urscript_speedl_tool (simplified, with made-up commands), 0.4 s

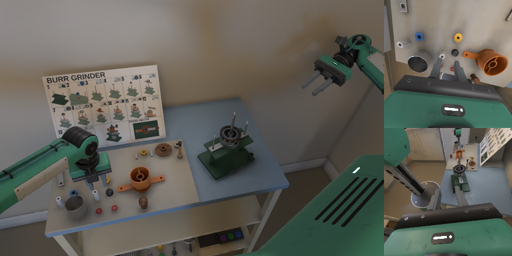R 415 538 728, -75 48 -46, -52 -1 85, 36. L -284 750 476, 0 100 2, 93 -1 35, 31. Base. Camera 841, 2 71 70, 100 -3 0

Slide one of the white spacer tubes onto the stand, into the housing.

right: speedl(in_tool([0.000, 0.000, 0.000, 0.00, 0.00, 0.00]), a=5)
right: rq_move(172)
left: speedl(in_tool([-0.001, -0.040, 0.016, 0.00, -0.02, 0.00]), a=5)
left: rq_move(182)
set_base([0.000, 0.000, 0.000])
